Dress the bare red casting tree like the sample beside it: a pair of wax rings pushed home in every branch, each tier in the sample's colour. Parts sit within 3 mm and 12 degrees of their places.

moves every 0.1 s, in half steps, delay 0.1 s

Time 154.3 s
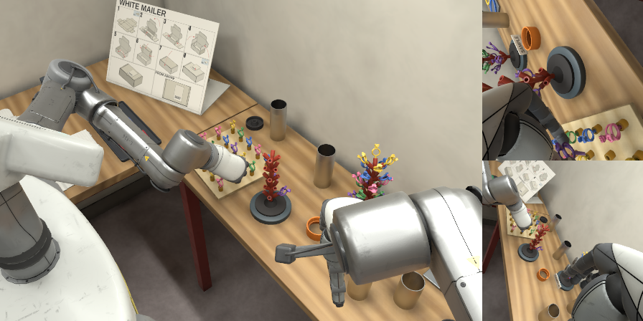C545 R530639344500600500513500599104t509490633i525612635m507613635r489613631e553601237 L492711461503559580412464530009t516467634i517433636m507452570r489455562e397654475

L545492399515498465500
L550490400513500466500e585592454
L552492410513502470500e582574453
L552496429511502475500e571556458
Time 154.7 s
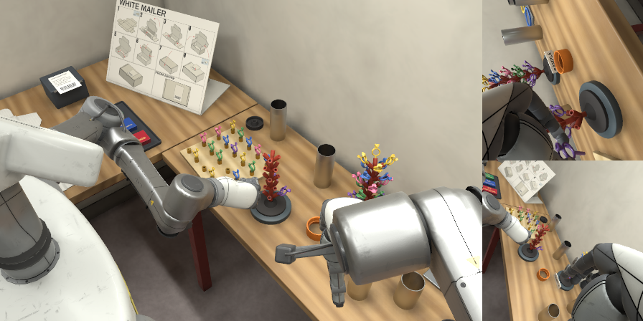C545 R530639344500600500513500599104t509490633i525612635m507613635r489613631e553601237 L502709440515549586404486525009t516467634i517433636m507452570r489455562e413676467

L543508464508502483500e544532472
L531516495504502489500t500492498r500499500
L518518516502502495500t500492498
L509518520t500492498
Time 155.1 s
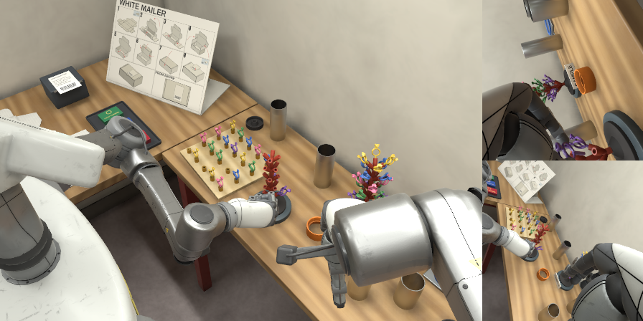C545 R531639343500600500513500599104t509490633i525612635m507613635r489613631e553601237 L512710432522541588403498525009t516467634i517433636m507452570r489455562e423684461

L502510514t500492498
Lt500492498
Lt500492498
Lt500492498
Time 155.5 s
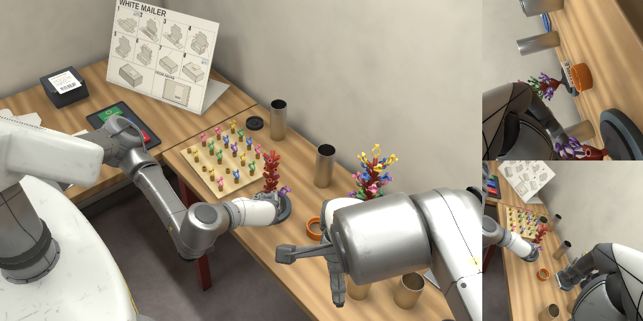C545 R531639344500600500513500599104t509490633i525612635m507613635r489613631e553601237 L513712434523541588403498526009t516467634i517433636m507452570r489454562e421684461

Lt500492498
Lt500492498
Lt500492498
L496498502t500492498
Lt500492498
Lt500492498
Lt500492498
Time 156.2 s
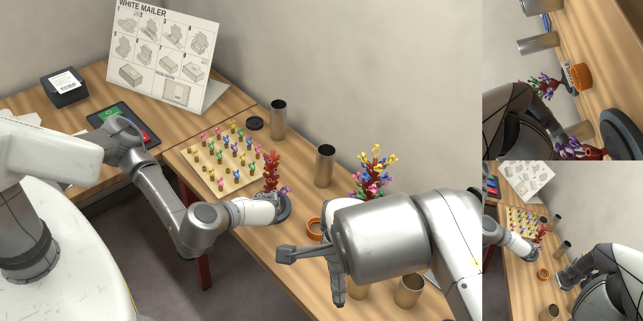C545 R531639344500600500513500599104t509490633i525612635m507613635r489613631e553601237 L513712435523541588403498526009t516467634i517433636m507452570r489454562e421683462

Lt500492498
L498500501499502498500t500492498
L498502501497504497500t500492498
L497504503497504497500t500492498
L497504503t500492498
L500506504t500492498
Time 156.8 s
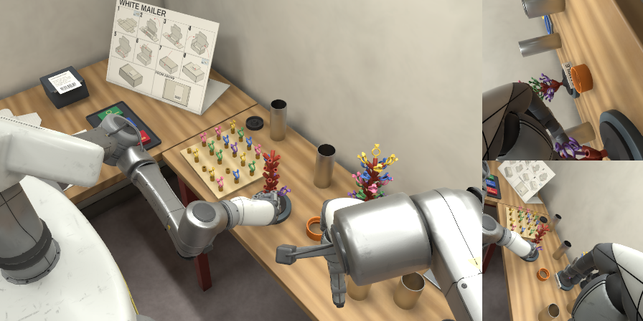C545 R531639344500600500513500599104t509490633i525612635m507613635r489613631e553601237 L513713435525542587404500528009t516467634i517433636m507452570r489454562e419683462

L501506506t500492498
L500504504t500492498
Lt500492498
Lt500492498
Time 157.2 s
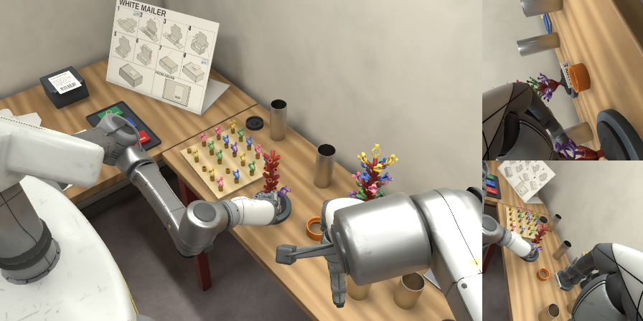C545 R531639344500600500513500599104t509490633i525612635m507613635r489613631e553601237 L514714436526542587404500528009t516467634i517433636m507452570r489454562e418683462

Lt500492498
Lt500492498
L499502503t500492498
L498508505504500498500t500492498
L498510505505500498500t500492498
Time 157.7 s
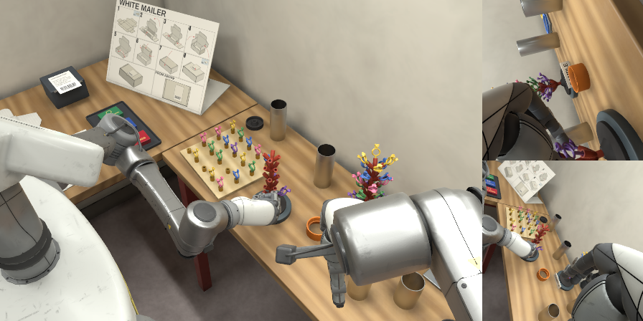C545 R531639344500600500513500599104t509490633i525612635m507613635r489613631e553601237 L514715436526542587404500528009t516467634i517433636m507452570r489454562e418683462

L500508504505502498500t500492498
L500506504505502498500t500492498
Lt500492498
Lt499492498
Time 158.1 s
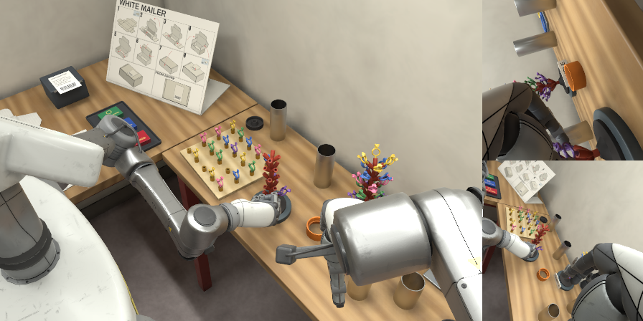C545 R531639344500600500513500599104t509490633i525612635m507613635r489613631e553601237 L514717437527538589404500529009t516467634i517433636m507452570r489454562e418684462

Lt500492498
Lt499492498
Lt500496499i501504499
Lt500499500i500499500
Lt500501500
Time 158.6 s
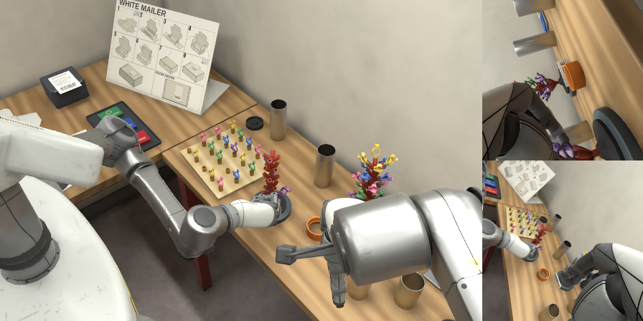C545 R531639343500600500513500599104t509490633i525612635m507613635r489613631e553601237 L514717437527538589404501529009t516468634i517433636m507452570r489454562e418684462

hold
Lt500501500i500499500
Lt500501500
Lt499505500i499495500m500500501
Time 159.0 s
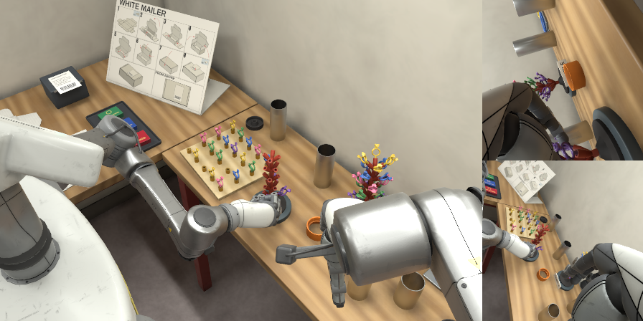C545 R531639344500600500513500599104t509490633i525612635m507613635r489613631e553601237 L514717437527538589404500529012t515469635i517431636m507452570r489454562e418684462

L497498499i499495499m500500502r500501504
Lt500502499i500497499m500503505r500502507
Lt500499500m500501507r500502507
L497492493t500498500i500501500
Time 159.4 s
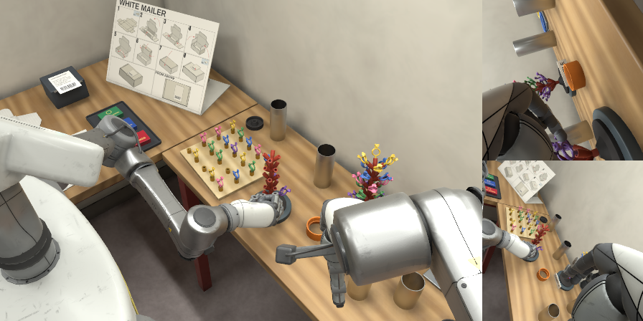C545 R531639344500600500513500599104t509490633i525612635m507613635r489613631e553601237 L514717437527538589404501529017t515473634i516426635m507454574r489456567e418684462

L491482480m499499504r500500502e514498498
L487470466499498503500
L484458454498498510500m500499502r500500501
L479458461495496519500m500499502
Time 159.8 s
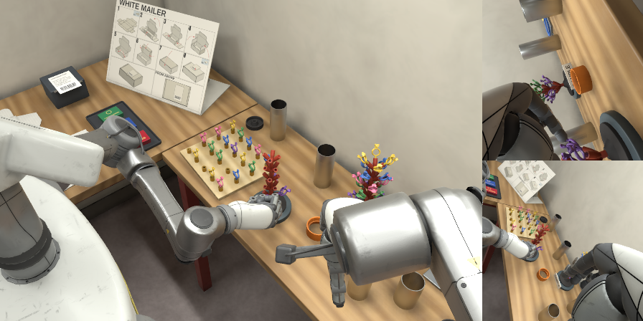C545 R531639344500600500513500599104t509490633i525612635m507613635r489613631e553601237 L512712432526539589404499528015t515471634i516427636m506454579r489456570e420684461

L473466483491494534500
L469478509489496544500
L463488531487498545500e499454527
L459494551486500543500
